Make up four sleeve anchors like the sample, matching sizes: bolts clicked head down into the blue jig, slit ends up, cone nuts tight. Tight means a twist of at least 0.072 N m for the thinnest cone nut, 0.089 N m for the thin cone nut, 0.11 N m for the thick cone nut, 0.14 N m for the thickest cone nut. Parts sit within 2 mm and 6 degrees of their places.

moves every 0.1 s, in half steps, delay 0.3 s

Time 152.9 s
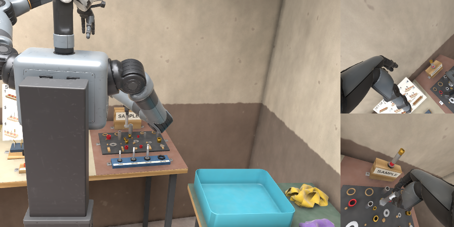C522 R460672674500600500527500596002t515532623i524557625m506544565r487541558e504640576 L408571666501600501513501401096t517513622i529394623m506393625r482393621e340547591

R575508429
R574512430e551480414
R573516432e547474413
R573520432
R573524432
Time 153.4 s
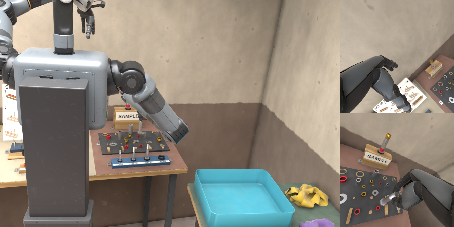C522 R480672655500600500527500596002t516532623i524557625m506545564r486542557e520639554 L408571666501600501513501401096t517513622i529394623m506393625r482393621e341547591

R570526435
R564530440
R554534448
R537534463
R524530478
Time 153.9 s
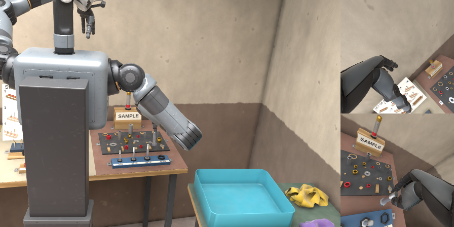C522 R500678637500600500527500596002t516532623i524557625m506545564r486542556e529632530 L408571666501600501513501401096t517513622i529394623m506393625r482393621e340547591

R512516491
R502504497
hold
hold
R497502500501510498500
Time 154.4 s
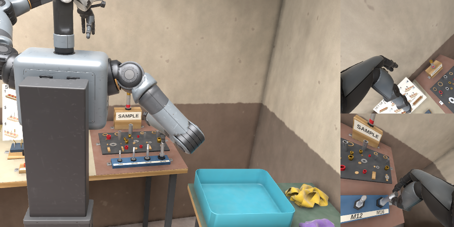C522 R509686628500600500527500596002t516532623i524557625m506545564r486542556e529628518 L408571666501600501513501401096t517513622i529394623m506393625r482393621e340547591

R496508502501518498500
R499510502
R500508500498504499500
R500510500
R500512500
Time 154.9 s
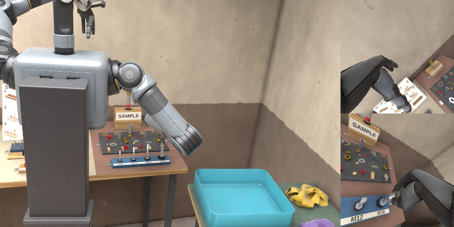C522 R509687629500600500533500594002t516532623i524557625m506545564r486542556e527631519 L408571666501600501513501401096t517513622i529394623m506393625r482393621e340547591

hold
R498500499
hold
hold
R500502500t503510498i499490497
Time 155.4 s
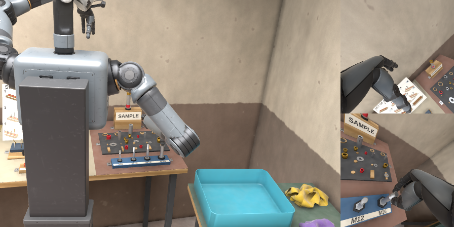C522 R509690629501600500535500594002t516532623i524557625m506545564r486542556e526632519 L408571666501600501513501401096t517513622i529394623m506393625r482393621e340547591

Rt501503499i500497499
Rt500499500i500501500
R501500498t500498500
Rt500498500i500502500
R500496500t500498500i500502500
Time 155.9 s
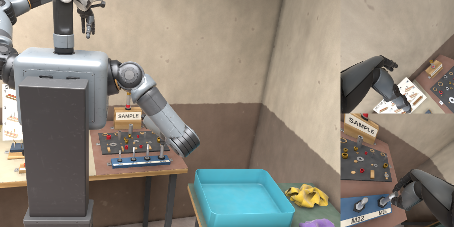C522 R509689629501600500535500594003t516532623i524558625m506545564r486542556e526633519 L408571666501600501513501401096t517513622i529394623m506393625r482393621e340547591

R500482500t501495500i501507500m500500502r500499502e509490502
R500470500i501507500m500499506r500499505e513486500
R498470496t501497500m500500506r500498506e511488496
R498476489500500503500m500500506r500499506
R498486476m500500506r500499505
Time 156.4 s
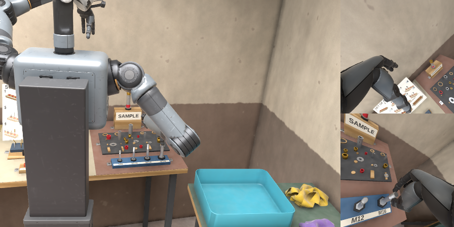C522 R509688629501600500535500594008t516528623i525561625m506545564r487542557e527632519 L408571666501600501513501401096t517513622i529394623m506393625r482393621e340547591

R497496468r500500504
R496502475
R499506492m500500501
R500510500
R500514503
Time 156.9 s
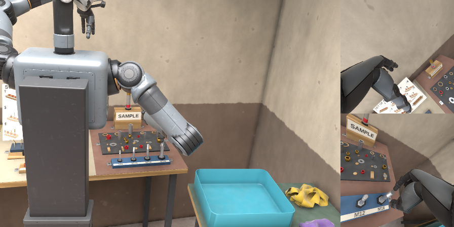C522 R509683624499600500535500594014t517525623i525567625m506544574r487540565e528628514 L408571666501600501513501401096t517513622i529394623m506393625r482393621e340547591

R500516503
R501520498
Ri500503501
Ri500505501
R504520498
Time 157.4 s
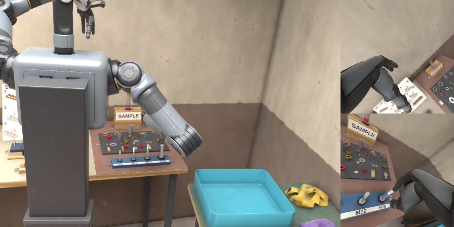C522 R508684624500600501535499594013t517525623i525565624m506544575r487540566e527629514 L408571666501600501513501401096t517513622i529394623m506393625r482393621e340547591

Ri500506501
R501516498i500507502
R500506500
R499496504i501508503
R497488510
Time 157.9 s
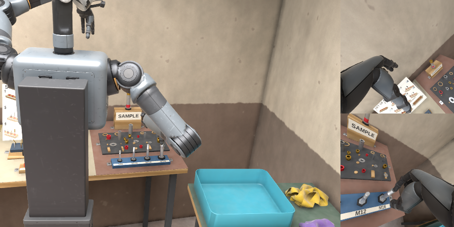C522 R509685624500600502535498594012t517525623i525564623m506544575r487540566e527629513 L408571666501600501513501401096t517513622i529394623m506393625r482393621e340547591

R498482513
R497486508i500497499
Ri500496499
Ri500496499
hold
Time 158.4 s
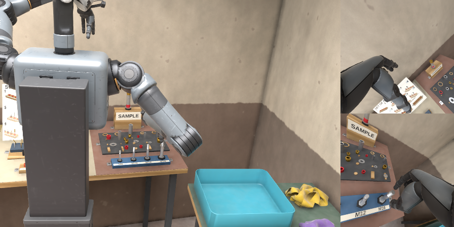C522 R508683625499600500535500594016t517525623i526572626m506544575r487540566e527629515 L408572666501600501513501401096t517513622i529394623m506393625r482393621e340547591

hold
Rt500496501i500505501
Rt500485502i502518502
R500500500t500472501i503529501
Rt500468498i503528498
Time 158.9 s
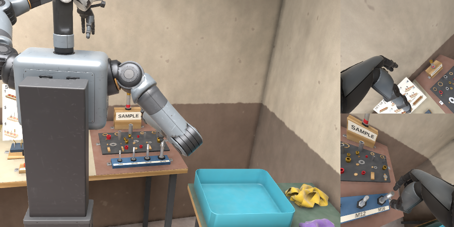C522 R508682625500600500535500594014t517525623i525567625m506544575r487540566e528629516 L408571666501600501513501401096t517513622i529394623m506393625r482393621e340547591

Rt500476496i502520496
hold
hold
hold
hold
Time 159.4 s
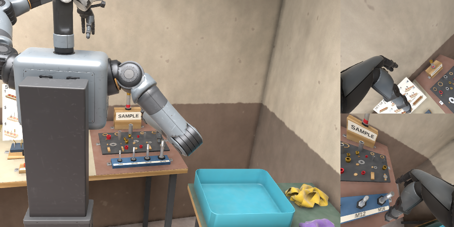C522 R508682625500600500535500594062t517492623i528598626m506544575r487540566e528629516 L408571666501600501513501401096t517513622i529394623m506393625r482393621e340547591

hold
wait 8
R496502512500490500500t500509502i500499500
R492506524499480502500t500514502i499494500
R487512538498472503500t500516499i499490500
R484514548499468504500t500513494i499492499
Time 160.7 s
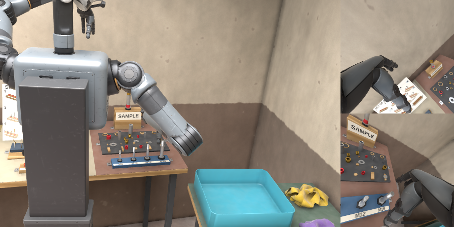C522 R508682626499600500534500594069t516487622i529601625m506544575r487540566e528629516 L408571666501600501513501401096t517513622i529394623m506393625r482393621e340547591

R481516556499466504500t501511488i500492494
R478518556499464504500t501512486i500490488e521484565
R478520556500464503500t500511490i499489485e518482566
R480520555500466503500t500511495i500490489
R482522554499466504500t500506499i499490495
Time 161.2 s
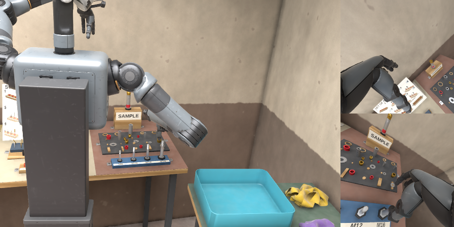C522 R503686638497600498506502600039t517510615i527587623m506544575r487540566e533627528 L408571666501600501513501401096t517513622i529394623m506393625r482393621e340547591

R482524554501464506500t500504499i500497498
R481528553501464506500i500495500
R481530553499466504500t500499499i500499499
R482532551499466504500t500501499i500496499m500500498r500500498
R483534550499466504500t500501500i500499500m500500501r500500501
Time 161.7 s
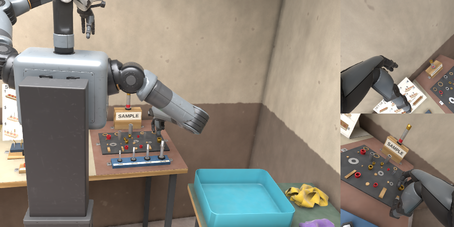C522 R498692653495600496472502596020t517522608i526573609m506544575r487540566e536623547 L408571666501600501513501401096t517513622i529394623m506393625r482393621e340547591

R483536547500466503500t500501500i500497500m500499500r500500499
R482540544500464503500t500500501i500500501m500500501r500500501
R486542539500464503500
R488542533500466503500
R492538521499468502500
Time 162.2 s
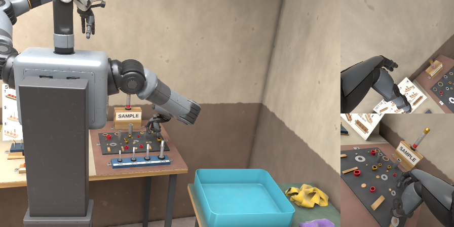C522 R493702666493600493443502582016t518523607i526569609m506543575r487540566e529623567 L408571666501600501513501401096t517513622i529394623m506393625r482393621e340547591

R494528511499474502500
R498514506499484502500
R500504500500494500500
hold
hold
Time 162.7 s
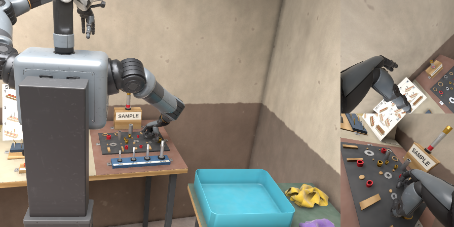C522 R491712673492599490422500563017t517523608i526569609m506544575r487540567e514627584 L408572666501600501513501401096t517513622i529394623m506393625r482393621e340547591

hold
hold
R499502502
R499506502
R499510502
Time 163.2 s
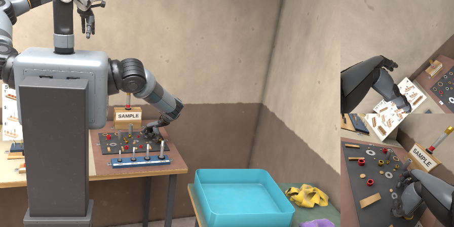C522 R491712673493599490421500562017t517523608i526569609m506544575r487540567e512627585 L408571666501600501513501401096t517513622i529394623m506393625r482393621e340547591

R499512502
R499510502
R500510500
R500510500
R500510500
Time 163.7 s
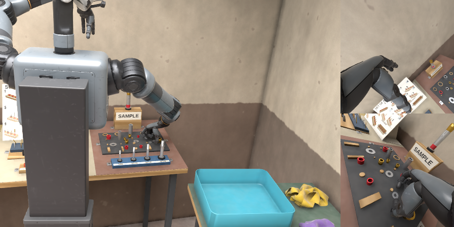C522 R491714673492599490422500562017t517523608i526569609m506544575r487540567e510627587 L408571666501600501513501401096t517513622i529394623m506393625r482393621e340547591

R500508500
R500500500
hold
R501500498
hold
